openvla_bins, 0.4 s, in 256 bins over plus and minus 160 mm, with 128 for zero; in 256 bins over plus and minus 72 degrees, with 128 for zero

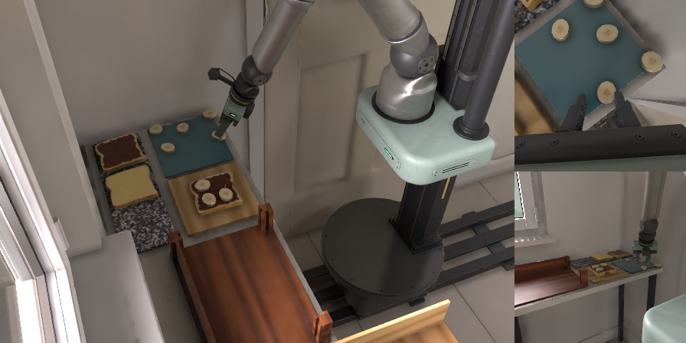R -95 -120 1594, -43 57 71, 20 -70 68, 40. Base. Camera 1118, -1 -70 -72

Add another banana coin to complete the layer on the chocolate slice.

127 126 136 128 129 129 92 128 128 128
